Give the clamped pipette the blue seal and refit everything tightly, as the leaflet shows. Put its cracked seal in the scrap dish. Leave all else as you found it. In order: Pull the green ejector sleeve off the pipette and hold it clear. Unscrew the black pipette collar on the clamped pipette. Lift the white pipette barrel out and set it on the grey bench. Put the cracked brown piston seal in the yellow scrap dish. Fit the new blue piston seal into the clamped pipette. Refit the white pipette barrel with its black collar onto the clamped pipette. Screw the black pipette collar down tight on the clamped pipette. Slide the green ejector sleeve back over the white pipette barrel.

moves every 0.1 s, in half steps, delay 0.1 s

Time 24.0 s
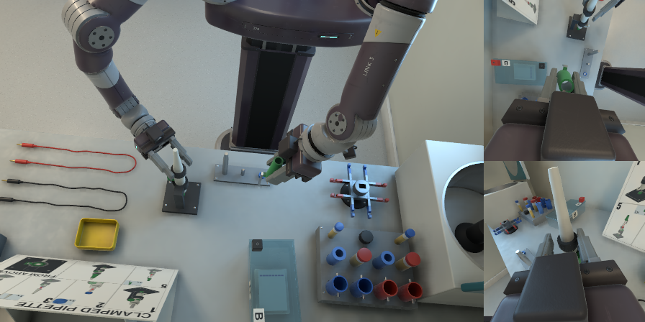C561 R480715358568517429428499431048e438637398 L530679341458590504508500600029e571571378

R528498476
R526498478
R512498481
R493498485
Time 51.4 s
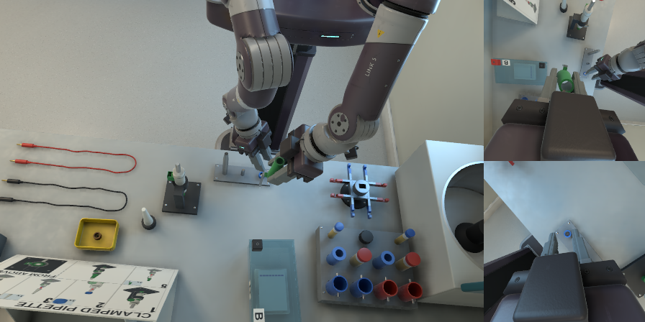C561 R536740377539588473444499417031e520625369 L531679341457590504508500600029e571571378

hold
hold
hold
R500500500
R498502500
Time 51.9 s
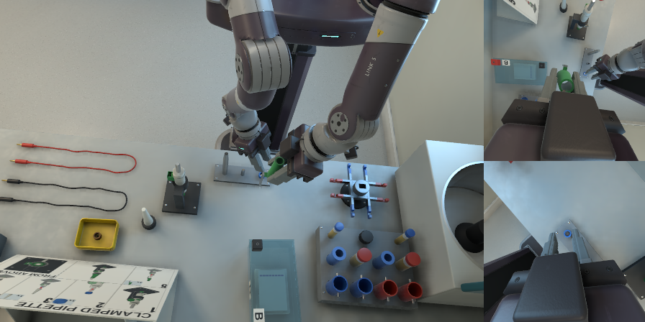C561 R535740378539588473444499417031e520626369 L531679341457590504508500600029e571571378

hold
hold
hold
R502506498
R503514494
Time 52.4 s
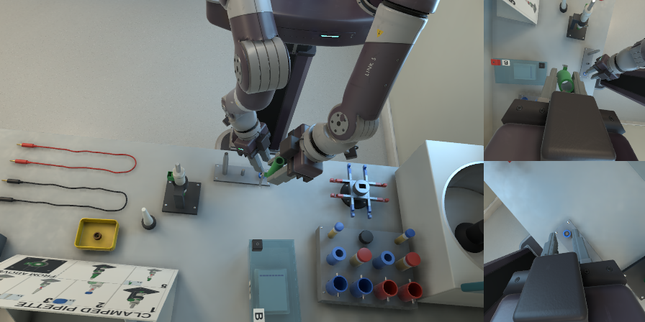C561 R535741377539588473444499417031e519626368 L531679341457590504508500600029e571571378

R505530494
R505542494
R502540498
R500532500
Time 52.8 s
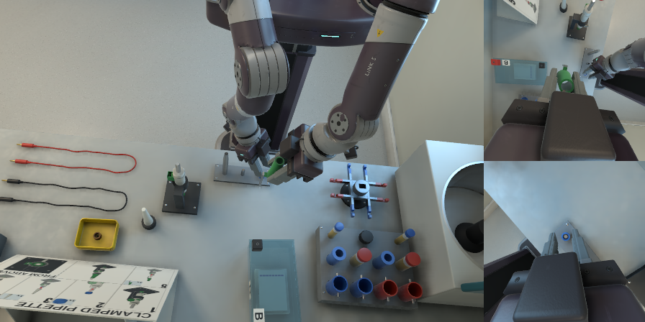C561 R536747376539588473444499417031e520632369 L531679341457590504508500600029e571571378

R500522502
R500514502
R500506502
R500504502
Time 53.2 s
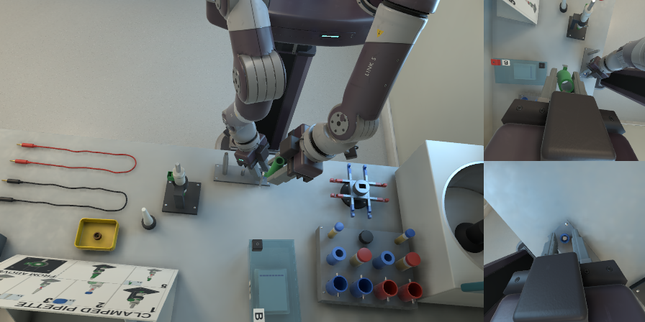C561 R536753376539588473444499417031e519637371 L531679341457590504508500600029e571571378

hold
hold
R500498502498500500486
hold
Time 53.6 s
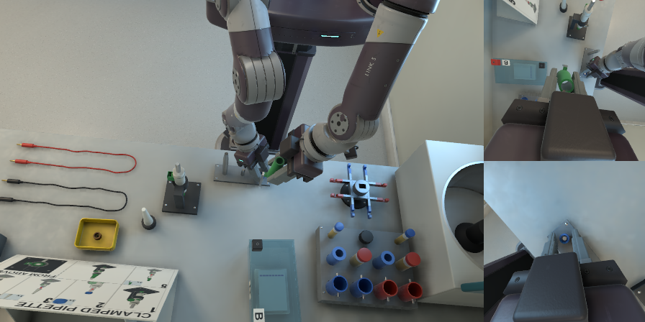C561 R536753376539588473444499417031e519637371 L531679341457590504508500600029e571571378

R500498502
hold
hold
R500498502500500500497
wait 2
R502488502
R502474500
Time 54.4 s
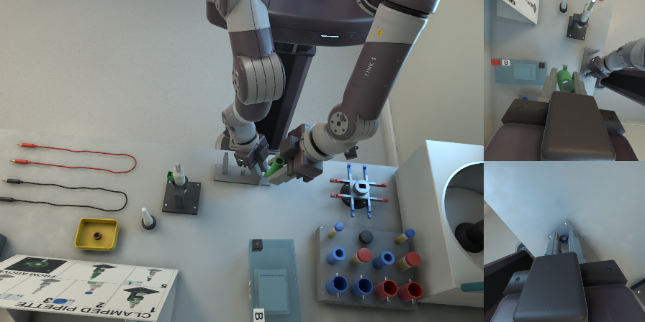C561 R536753376539588472444499417019e519637371 L531679341457590504508500600029e571571378

R500452500
R498434500
R486424497500502500500
R471422491500506500500
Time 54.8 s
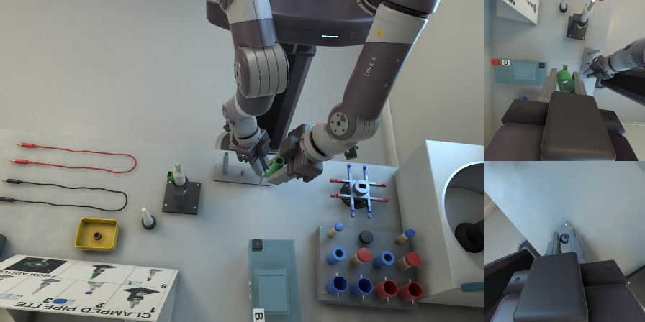C561 R536744375539588472444498417019e519629369 L531679341457590504508499600029e571571378

R447428487500512500500
R431434482500516500500
R422434477500518498500
R420436477500518498500
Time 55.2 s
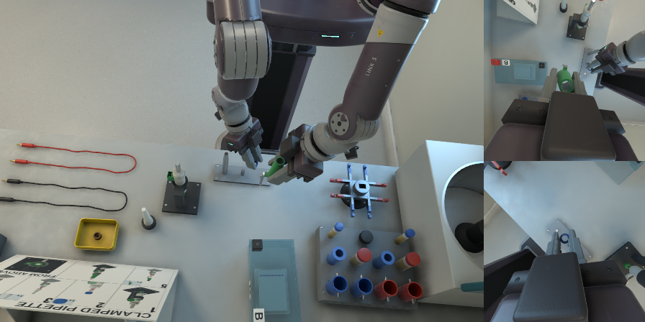C561 R526729372536588469438498422019e507614366 L531679341457590504508500600029e571571378

R418434476500518500500
R420436479500518500500
R420434477500518500500
R418436476500518500500
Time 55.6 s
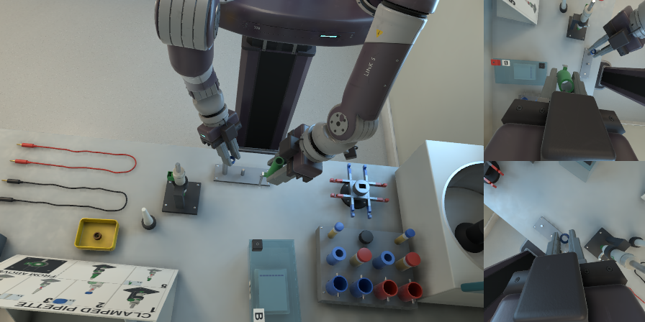C561 R509715367533588465428499431019e486599368 L531679341457590504508500600029e571571378

R414444476500518500500
R412456476502518500500
R414470476502516502500
R422482477500514502500
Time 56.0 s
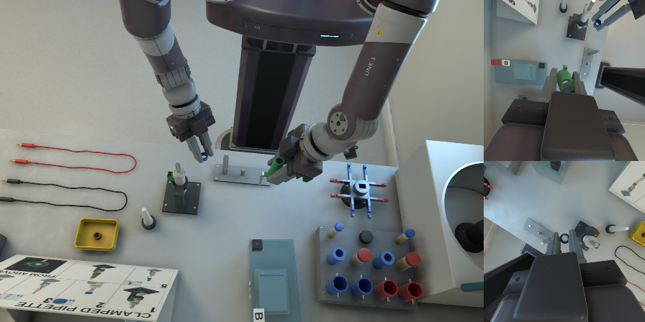C561 R491704362529588461420500440019e470585377 L531679341457590504508500600029e571571378

R443492485500510502500
R465496491500508500500
R484496497
hold
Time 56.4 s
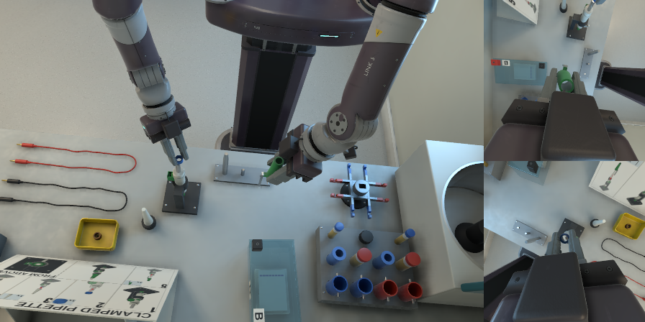C561 R477701358525588459415500447019e462582382 L531679341457590504508500600029e571571378

R502498502
hold
R502500502
R504508502
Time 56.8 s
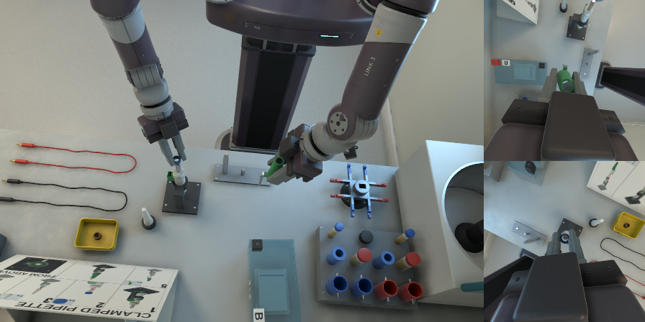C561 R477701358525588459415500448019e462582382 L531679341457590504508500600029e571571378

R504516502
R504520502498500502500
R502520500
R502524502
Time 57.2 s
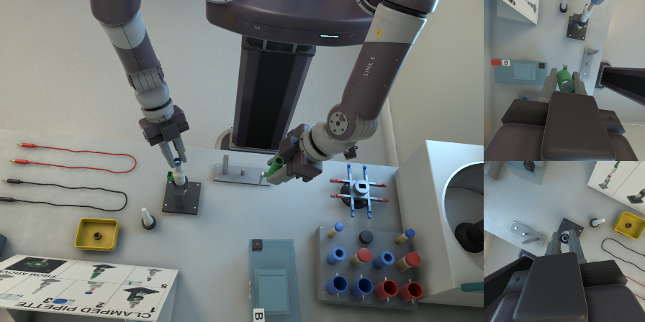C561 R477705358525588459415499448019e462585381 L531679341457590504508500600029e571571378

R502528502
R502532502500500500500
R502532500
R502524500
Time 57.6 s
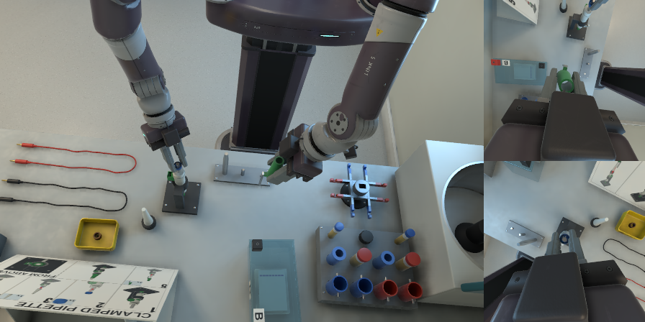C561 R477711358525588459415499447020e460591379 L531679341457590504508500600029e571571378

R502516500
hold
R502502502500500500512
hold
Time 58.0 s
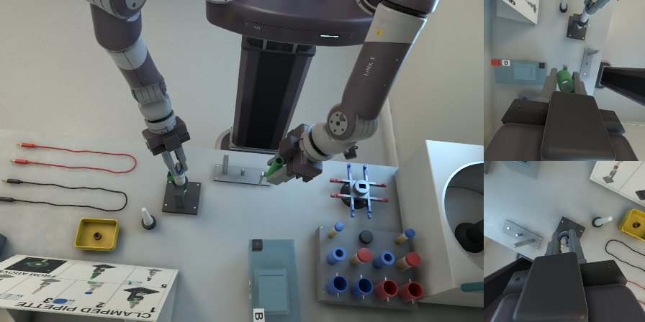C561 R477715358525588459415499447019e460595378 L531679341457590504508500600029e571571378

hold
hold
hold
hold
hold
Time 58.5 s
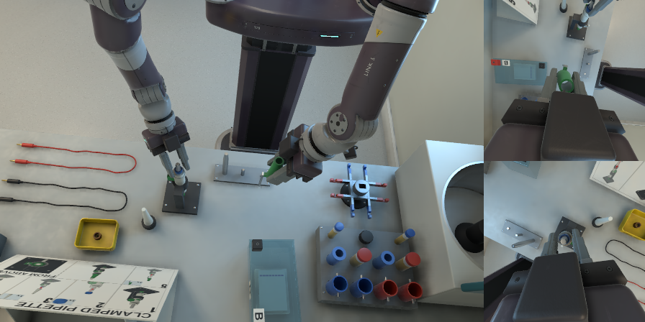C561 R477715358525588459415499447032e460596378 L531679341457590504508500600029e571571378

hold
R504498502
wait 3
R502486502
R502472502
R500450500
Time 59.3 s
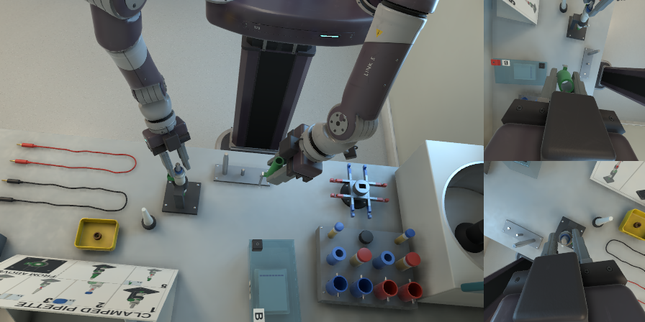C561 R477714358525588459415499447032e460595378 L531679341457590504508500600029e571571378

R496434496500500500509
R480428480502504502500
R465440465504508502500
R454462454504508502500
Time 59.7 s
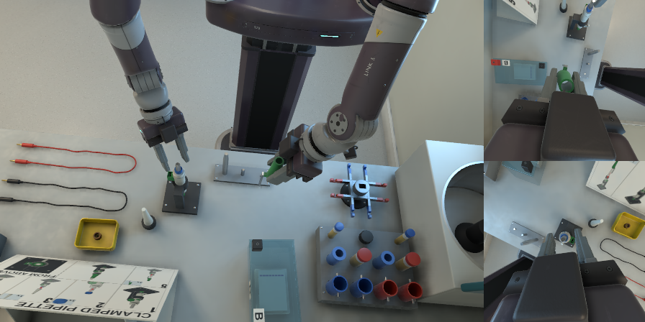C561 R475702356524588459414499449041e462582382 L531679341457590504508500600029e571571378

R452490451506510503500
R456526458506512503500
R461556464506512503500
R467578469504512502500
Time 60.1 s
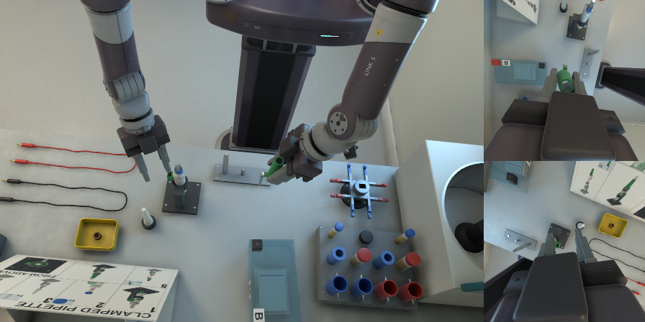C561 R465700346519590461411500455041e462580382 L531679341457590504508500600029e571571378

R468588471504512502500
R472586473506512505500
R476574478504510504500
R483554484502508502500
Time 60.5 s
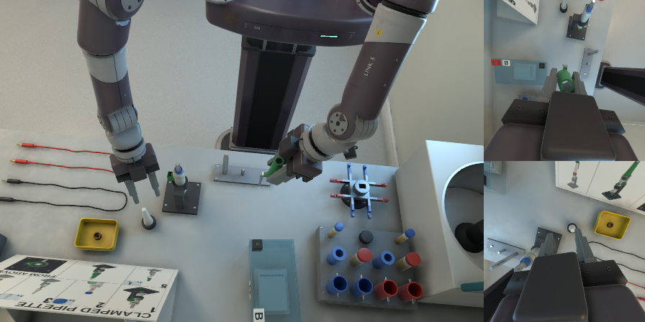C561 R458718340515592463407500462041e459598376 L531679341457590504508500600029e571571378

R489534491502506502500
R496514498
hold
hold
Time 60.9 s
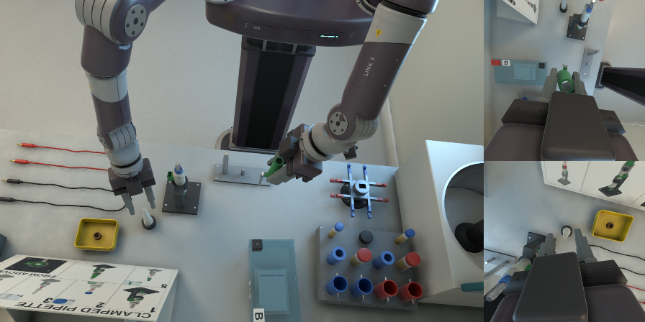C561 R455726337513593464406500466041e458606375 L531679341457590504508500600029e571571378

hold
R502508500
R502520500500500500491
R502538502
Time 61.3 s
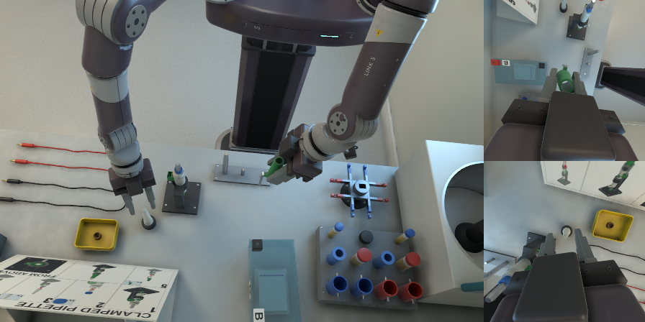C561 R455727337512593464406500466041e458607375 L531679341457590504508500600029e571571378

R502552502498500500500
R502554502
R502546502
R502534502
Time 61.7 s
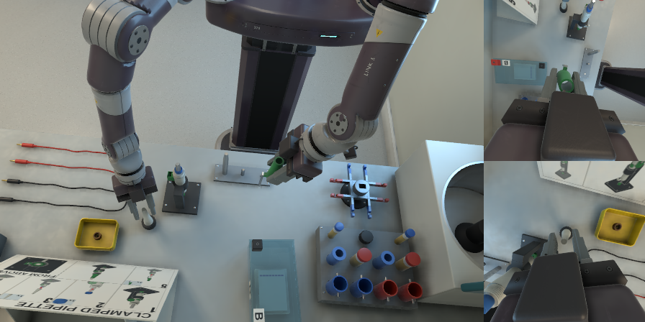C561 R455737337513592464406500466032e458617375 L531679341457590504508500600029e571571378

R502520502
R502508502
hold
R502498502
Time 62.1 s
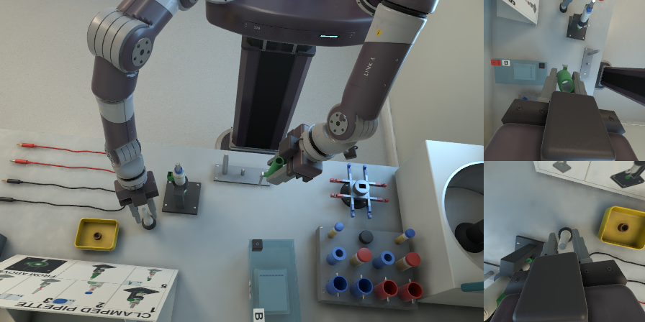C561 R455743337513592464406500466032e458623375 L531679341457590504508500600029e571571378

R502498502
R502498502500500500469
hold
hold
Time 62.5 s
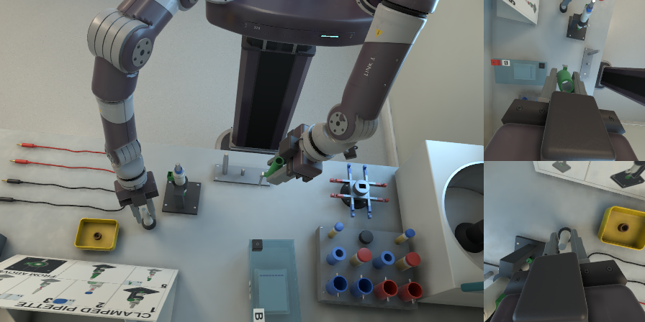C561 R455743337513592464406500466017e458623375 L531679341457590504508500600029e571571378

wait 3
R502486502
R502470502
R504444504
R507426507500498500500
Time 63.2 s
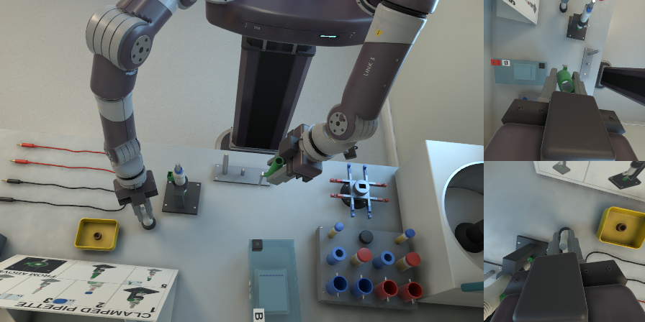C561 R455740336513592464406500466016e458620375 L531679341457590504508500600029e571571378

R513412511500496500500
R520406518500494500500
R528400525500490500500
R532396529502488498500
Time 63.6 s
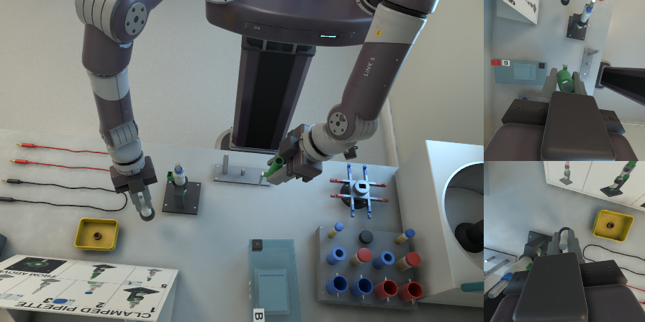C561 R457723338513592464407499464016e459603375 L531679341457590504508499600029e571571378

R533394531502488498500
R535396533500488498500
R541402540500486500500
R548414547500486500500
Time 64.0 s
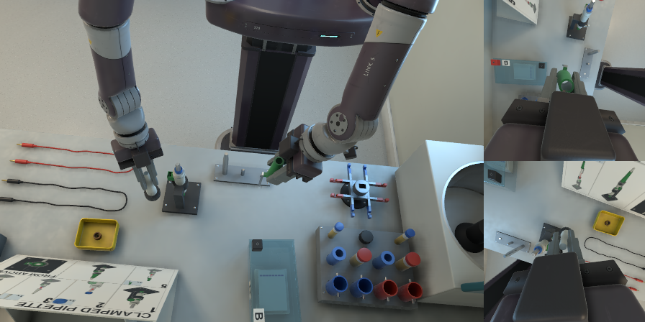C561 R463701344515592465410499457016e463581381 L531679341457590504508499600029e571571378

R557436553500488498500
R561460558500490498500
R548482547500492498500
R531494531502494500500
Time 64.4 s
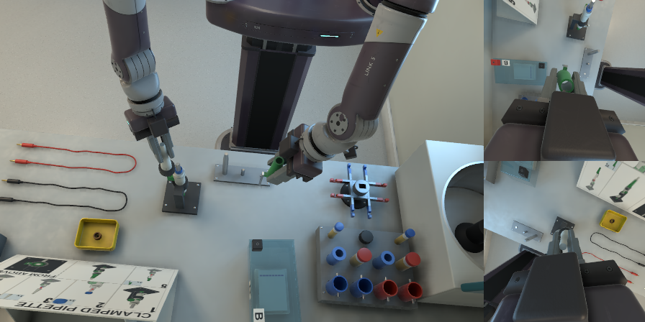C561 R473688355518592466414499450016e469567388 L531679341457590504508499600029e571571378

R517500516
R507500507
hold
hold
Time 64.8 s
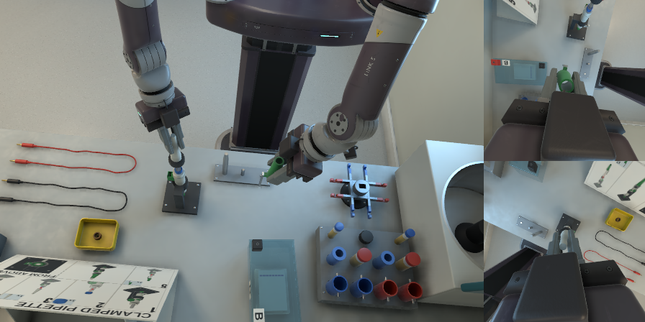C561 R477687358519593468415499448016e471566388 L531679341457590504508500600029e571571378

R504506502498500500500
R506518501496500502500
R504532500
R502540502
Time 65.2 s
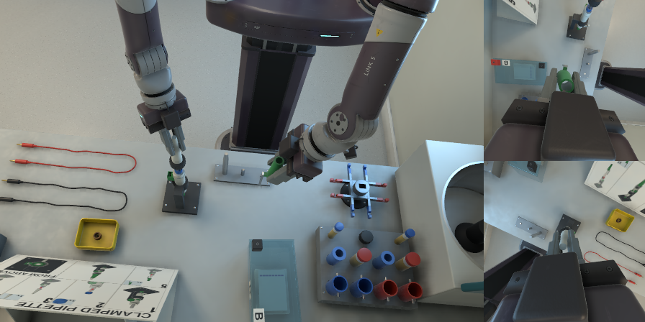C561 R477690358519592466415498447016e471568387 L531679341457590504508500600029e571571378

R502538502
R502532502
R502526502
R502520502
